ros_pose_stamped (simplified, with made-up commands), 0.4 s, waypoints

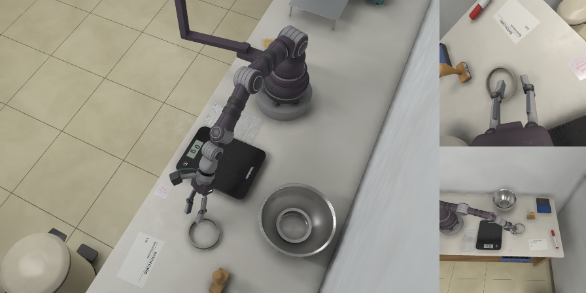R 471 -55 48, 60 -2 -80, -29 -94 -19, 32. Camera 759 216 1066, -42 -26 -87, -46 89 -4
pose: {position: {x: 0.4706, y: -0.0546, z: 0.0481}, orientation: {x: -0.933, y: 0.169, z: -0.313, w: 0.047}}
gripper: {position: 0.0316}

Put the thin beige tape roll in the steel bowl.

pose: {position: {x: 0.4785, y: -0.0549, z: 0.0236}, orientation: {x: -0.933, y: 0.169, z: -0.313, w: 0.047}}
gripper: {position: 0.0220}
